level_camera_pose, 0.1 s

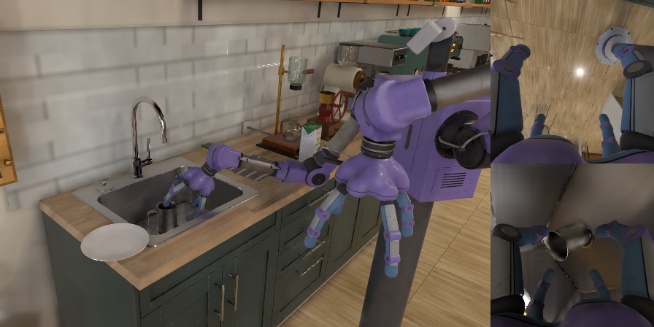R -221 784 1386, -58 81 2, 56 41 -72, 123, tips 0 -72 179, 72 0 179, 0 71 179, -72 0 179. L 258 445 688, 0 100 0, -24 0 97, 195, tips 0 110 179, 110 0 179, 0 -110 179, -110 0 179. Camera 904, 2 40 92, 100 -5 0
R445696596442581502556541428123t500500500i500500500m500500500r500500500 L565611422500600500476500597195t500500500i500500500m500500500r500500500

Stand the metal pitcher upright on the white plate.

R441703597441581502555542428124
